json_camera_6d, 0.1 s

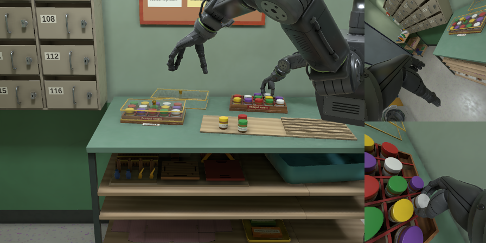R 432 -135 1950, -1 94 34, -53 -29 80, 35, tips 13 13 105, 20 60 105, 5 61 105, -8 35 47, -18 35 43. L 21 -151 1105, -1 94 34, 87 17 -47, 81, tips 13 10 103, 18 -89 104, 3 -90 105, -11 -90 102, -24 -88 86. Base. Camera 581, 1 -94 -34
{"right": {"position": [0.432, -0.135, 1.950], "rotation": [-0.847, 0.175, -0.502, -0.531, -0.292, 0.795], "gripper": 0.035, "thumb": [0.013, 0.013, 0.105], "index": [0.020, 0.060, 0.105], "middle": [0.005, 0.061, 0.105], "ring": [-0.008, 0.035, 0.047], "little": [-0.018, 0.035, 0.043]}, "left": {"position": [0.021, -0.151, 1.105], "rotation": [0.499, -0.290, 0.817, 0.867, 0.173, -0.468], "gripper": 0.081, "thumb": [0.013, 0.010, 0.103], "index": [0.018, -0.089, 0.104], "middle": [0.003, -0.090, 0.105], "ring": [-0.011, -0.090, 0.102], "little": [-0.024, -0.088, 0.086]}, "base": [0.000, 0.000, 0.000]}

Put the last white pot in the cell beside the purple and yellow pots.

{"right": {"position": [0.433, -0.136, 1.950], "rotation": [-0.847, 0.175, -0.502, -0.531, -0.292, 0.795], "gripper": 0.040, "thumb": [0.013, 0.010, 0.105], "index": [0.021, 0.065, 0.105], "middle": [0.005, 0.066, 0.105], "ring": [-0.008, 0.035, 0.048], "little": [-0.018, 0.035, 0.043]}, "left": {"position": [0.021, -0.151, 1.105], "rotation": [0.499, -0.290, 0.817, 0.867, 0.173, -0.468], "gripper": 0.081, "thumb": [0.013, 0.010, 0.103], "index": [0.018, -0.089, 0.104], "middle": [0.003, -0.090, 0.105], "ring": [-0.011, -0.090, 0.102], "little": [-0.024, -0.088, 0.086]}, "base": [0.000, 0.000, 0.000]}
